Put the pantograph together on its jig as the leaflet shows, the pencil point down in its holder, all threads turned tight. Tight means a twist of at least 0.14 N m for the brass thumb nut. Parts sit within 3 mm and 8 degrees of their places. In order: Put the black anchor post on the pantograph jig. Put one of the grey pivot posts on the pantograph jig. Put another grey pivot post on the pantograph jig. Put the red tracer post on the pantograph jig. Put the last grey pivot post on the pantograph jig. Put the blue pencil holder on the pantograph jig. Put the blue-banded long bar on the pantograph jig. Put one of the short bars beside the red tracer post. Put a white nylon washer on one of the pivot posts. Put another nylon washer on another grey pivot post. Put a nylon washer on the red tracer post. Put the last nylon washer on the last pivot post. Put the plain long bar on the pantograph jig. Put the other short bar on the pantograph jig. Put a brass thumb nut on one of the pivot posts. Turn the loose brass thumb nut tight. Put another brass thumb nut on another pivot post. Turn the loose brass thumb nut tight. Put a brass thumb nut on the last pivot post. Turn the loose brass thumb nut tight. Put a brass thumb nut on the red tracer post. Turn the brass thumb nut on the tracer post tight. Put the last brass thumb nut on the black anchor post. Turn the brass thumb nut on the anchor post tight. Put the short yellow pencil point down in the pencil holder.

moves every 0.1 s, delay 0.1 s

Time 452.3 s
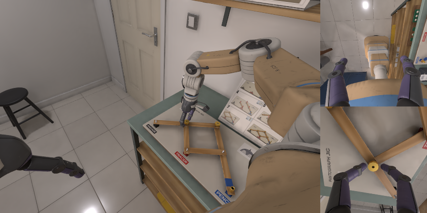C542 R530643377500600500457500410033t500475646i500525647e563546344 L446573268500600499576500565126t500575646i500426647e410497228 E460542

R500498498500439500500
R500498498500439500500e492491502
R500498499501439500500
R500498499501440500500
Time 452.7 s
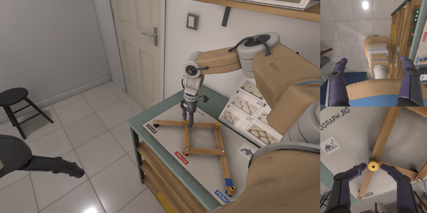C542 R530643377500600500543500410033t500475646i500525647e562543344 L446573268500600499576500565126t500575646i500426647e410497228 E460542

R500498498500440500500e497502500
R500498498500440500500
R501499498500438500500e498503500
R500498499501442500500t500505500i500495500
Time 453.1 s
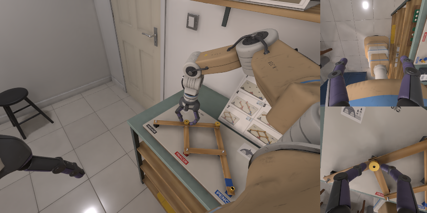C542 R530644377500600500597500475033t500475646i500525647e561543344 L446573268500600499576500565126t500575646i500426647e410497228 E460542

R501498498501464500500
R500497498500486500500t500505500i500495500
Rt500504500i500495500
Rt500503499i500495498
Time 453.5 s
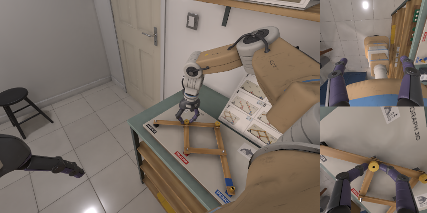C542 R530643377500600500598500518023t500480646i500520647e561542344 L446573268500600499576500565126t500575646i500426647e410497228 E460542

Rt500506498i500490497
R500498498500504500500
R500498498500524500500t500506498i500491497
R500498498501547500500i500491497
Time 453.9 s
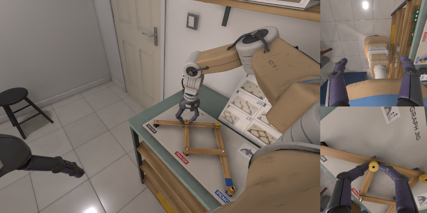C542 R530643377500600500599500512020t500481646i500518646e562542344 L446573268500600499576500565126t500575646i500426647e410497228 E460542

R500498498500558500500
R500498498500560500500t500506498
R500499498500561500500
R500499498500562500500
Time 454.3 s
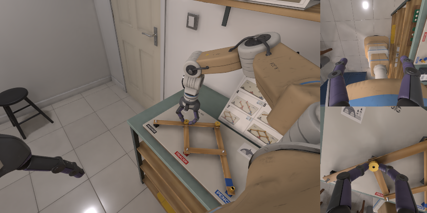C542 R530643377500600500576500435020t500481646i500518646e563546344 L446573268500600499576500565126t500575646i500426647e410497228 E460542

R500498498500560500500
R500498498500561500500
R500498499500561500500
R500498498500562500500
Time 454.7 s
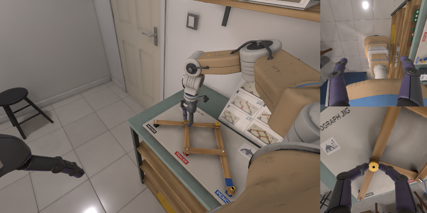C542 R530643377500600500499500400020t500481646i500518646e564549343 L446573268500600499576500565126t500575646i500426647e410497228 E460542

R500498498500561500500
R499498498500561500500e496504500
R499498498500560500500
R499498498500560500500
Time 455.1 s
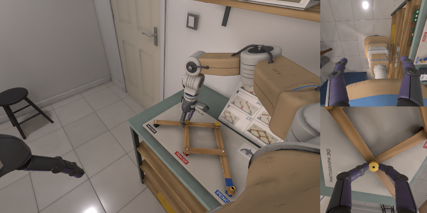C542 R530644377500600500422500438020t500481646i500518646e564552343 L446573268500600499576500565126t500575646i500426647e410497228 E460542

R500499498500560500500
R500499498500562501500
R500498498500561501500
R500498498500562500500
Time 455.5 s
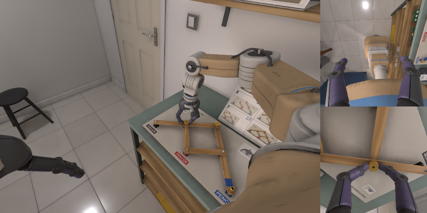C542 R530644377500600500402500519020t500481646i500518646e565555342 L446573268500600499576500565126t500575646i500426647e410497228 E460542

R500498499500562500500e496500501
R499498499500560500500
R500498498500561500500e497498501
R500499498500561500500
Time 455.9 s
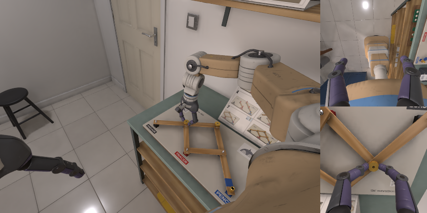C542 R530644377500600500452500588020t500481646i500518646e564555342 L446573268500600499576500565126t500575646i500426647e410497228 E460542

R500498498501561500500
R500498498501556500500
R500499498500537500500
R500499498500514500500
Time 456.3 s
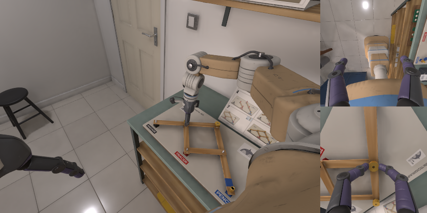C542 R530644377500600500532500595020t500481646i500518646e565556342 L446573268500600499576500565126t500575646i500426647e410497228 E460542

hold
hold
Rt500505498i500493498
Rt500502500i500498500
Rt500499500i500501500
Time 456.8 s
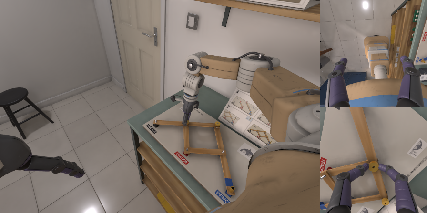C542 R530644377500600500537500593021t500481646i500519646e565557342 L446573268500600499576500565126t500575646i500426647e410497228 E460542

Rt500497500i500503500
Rt500495500i500504500
hold
hold
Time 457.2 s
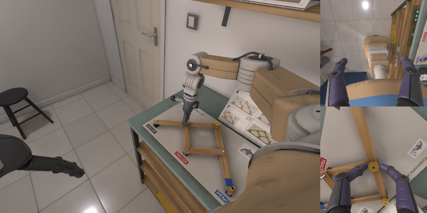C542 R530644377500600500537500593029t500477646i500522647e565557342 L446573268500600499576500565126t500575646i500426647e410497228 E460542

Rt500499500i500502500
R500498498500496500500t500499500
R500498498500476500500
R500498499500454500500
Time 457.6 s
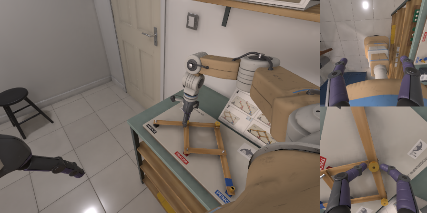C542 R530644377500600500525500597032t500475646i500524647e565556342 L446573268500600499576500565126t500575646i500426647e410497228 E460542

R500498499500442500500e496492502
R500498498500439500500
R500497498500439500500
R500498498500440500500
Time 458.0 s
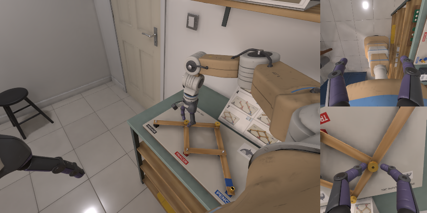C542 R530644377500600500444500583032t500475646i500524647e564554342 L446573268500600499576500565126t500575646i500426647e410497228 E460542

R500498498500439500500
R500498498500439500500
R500498498500440500500
R500498498500440500500e495491502
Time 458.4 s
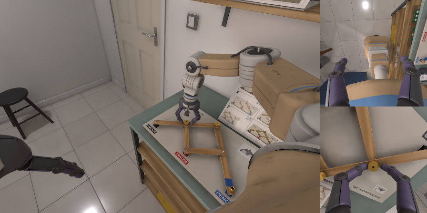C542 R530644377500600500400500509032t500475646i500524647e564552343 L446573268500600499576500565126t500575646i500426647e410497228 E460542

R500498498500440500500
R500498498500440500500
R500498498501440500500
R500498498501441500500
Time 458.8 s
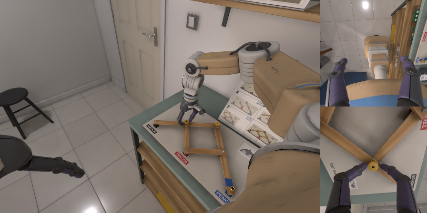C542 R530644377500600500428500430032t500475646i500524647e564548343 L446573268500600499576500565126t500575646i500426647e410497228 E460542

R501498498500440500500
R500498498500439500500
R500498498501440500500
R500498498501441500500e493490503
